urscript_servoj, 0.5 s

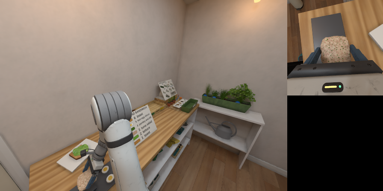R joints 13 18 132 53 48 43, 448 44 982, 9 59 -81, 99 -15 0, 89. Torso joints 526. Base. Camera -14 81 1597, 63 -69 -35, -74 -67 0
servoj([0.2309, 0.3195, 2.2991, 0.9238, 0.8338, 0.7448])
rq_move(48)
set_torso([0.526])
set_base([0.000, 0.000, 0.0000])

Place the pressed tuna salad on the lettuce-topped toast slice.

servoj([0.1350, 0.4035, 2.0664, 0.9707, 0.5607, 1.2919])
rq_move(50)
